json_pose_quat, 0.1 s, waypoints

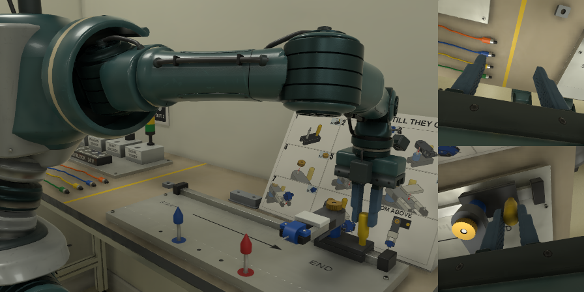R 411 -467 82, -1 0 -100, 1 -100 0, 20. L 362 270 183, 0 0 -100, 0 -100 0, 68. Base. Camera -284 -775 388, 69 68 -23, 70 -71 0
{"right": {"position": [0.411, -0.467, 0.082], "rotation": [0.002, -1.000, -0.005, 0.007], "gripper": 0.020}, "left": {"position": [0.362, 0.270, 0.183], "rotation": [0.002, -1.000, 0.000, -0.002], "gripper": 0.068}, "base": [0.000, 0.000, 0.000]}

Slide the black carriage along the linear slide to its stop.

{"right": {"position": [0.413, -0.478, 0.083], "rotation": [-0.001, -1.000, -0.003, 0.004], "gripper": 0.017}, "left": {"rotation": [-0.002, -1.000, -0.002, -0.006]}}
